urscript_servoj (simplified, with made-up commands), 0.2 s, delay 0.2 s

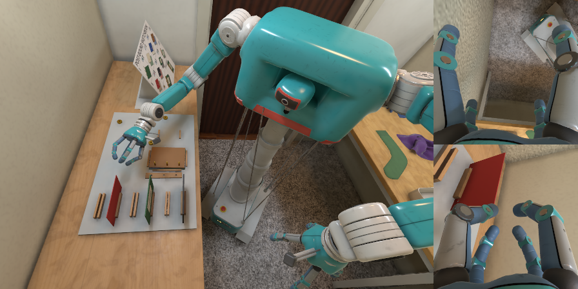R joints -8 29 3 101 50 -21 38, 500 -423 149, 95 13 -27, 25 -82 51, 30, tips 0 -22 123, 21 0 123, 0 22 123, -22 0 123. L joints 97 46 -94 84 -73 76 -37, 518 179 298, 0 0 -100, 0 -100 0, 126, tips 0 73 123, 73 0 123, 0 -73 123, -73 0 123. Torso joints 606. Base. Camera 714 -18 793, -57 -20 -79, -48 87 13
right: servoj([-0.1323, 0.5148, 0.0567, 1.7643, 0.8707, -0.3635, 0.6550])
right: rq_move(195)
right: set_thumb([0.000, -0.022, 0.123])
right: set_index([0.021, 0.000, 0.123])
right: set_middle([0.000, 0.022, 0.123])
right: set_ring([-0.022, 0.000, 0.123])
left: servoj([1.6947, 0.8087, -1.6470, 1.4576, -1.2827, 1.3248, -0.6473])
left: rq_move(0)
left: set_thumb([0.000, 0.073, 0.123])
left: set_index([0.073, 0.000, 0.123])
left: set_middle([0.000, -0.073, 0.123])
left: set_ring([-0.073, 0.000, 0.123])
set_torso([0.606])
set_base([0.000, 0.000, 0.0000])

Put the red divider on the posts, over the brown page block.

right: servoj([0.0648, 0.7698, -0.1308, 1.6045, 1.0928, -0.4510, 0.5031])
right: set_thumb([0.000, -0.021, 0.123])
right: set_middle([0.000, 0.021, 0.123])
right: set_ring([-0.021, 0.000, 0.123])
set_base([0.000, 0.000, -0.0002])
